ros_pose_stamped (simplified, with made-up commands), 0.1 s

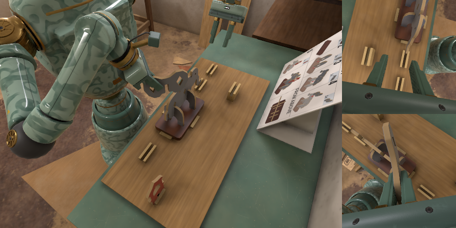R 455 -43 267, 25 42 -87, 86 -52 0, 9. L 460 262 240, 9 -49 -87, -99 -17 -1, 40. Camera 771 -308 681, -42 41 -81, 75 66 -5
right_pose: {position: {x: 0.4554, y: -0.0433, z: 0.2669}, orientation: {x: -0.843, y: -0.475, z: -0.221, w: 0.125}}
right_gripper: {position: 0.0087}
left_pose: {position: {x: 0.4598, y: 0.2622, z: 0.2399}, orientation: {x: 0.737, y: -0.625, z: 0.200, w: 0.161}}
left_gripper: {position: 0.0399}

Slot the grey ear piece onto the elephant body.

right_pose: {position: {x: 0.4465, y: -0.0054, z: 0.2757}, orientation: {x: -0.879, y: -0.403, z: -0.230, w: 0.106}}
right_gripper: {position: 0.0000}
left_pose: {position: {x: 0.4598, y: 0.2622, z: 0.2398}, orientation: {x: 0.737, y: -0.625, z: 0.200, w: 0.162}}
